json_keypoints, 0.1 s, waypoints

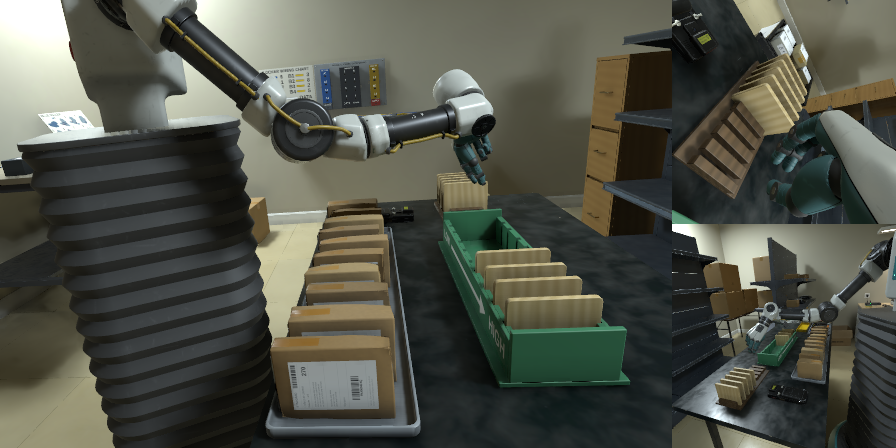R 633 -208 876, 38 -17 -91, 43 90 1, 16, tips 15 32 125, 24 62 125, 6 62 125, -10 40 66, -22 39 60. Base. Camera 28 -955 1093, 32 90 -31, 93 -36 -9
{"arm": {"points": [587.4, -188.0, 985.2, 625.5, -224.3, 875.9, 640.7, -192.0, 876.3], "thumb": [15.2, 31.5, 124.6], "index": [24.1, 62.3, 125.2], "middle": [6.4, 62.2, 125.3], "ring": [-9.6, 39.9, 65.9], "little": [-21.6, 38.6, 59.8]}, "base": [0.0, 0.0, 0.000]}

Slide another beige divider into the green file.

{"arm": {"points": [591.1, -178.6, 984.6, 629.4, -215.4, 875.5, 644.6, -183.2, 875.8], "thumb": [14.6, 31.3, 124.7], "index": [24.2, 61.9, 125.2], "middle": [6.4, 62.9, 125.5], "ring": [-9.7, 39.8, 65.8], "little": [-21.4, 38.6, 59.8]}, "base": [33.6, 82.0, 0.004]}
